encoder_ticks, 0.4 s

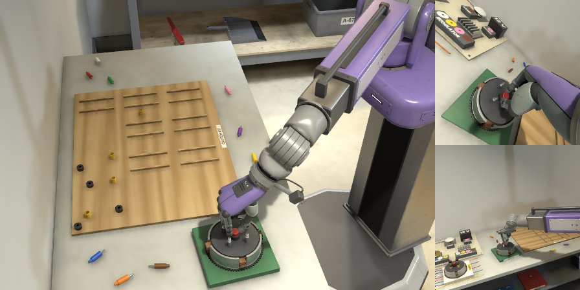R joints -30 83 73 -27 -56 48, 640 272 939, 0 0 -100, 99 -15 0, 0, tips 15 38 121, 16 63 122, 7 33 70, -8 29 64, -17 31 57. Torso joints 704. Base. Camera 997 916 1847, -32 -67 -67, -90 43 0
1710,2996,73,1743,1416,2595,0,15,38,121,16,63,122,7,33,70,-8,29,64,-17,31,57,704,0,0,2048

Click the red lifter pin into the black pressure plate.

1709,2996,73,1743,1415,2595,0,20,71,102,23,28,107,7,33,70,-9,29,63,-16,31,58,705,0,0,2048
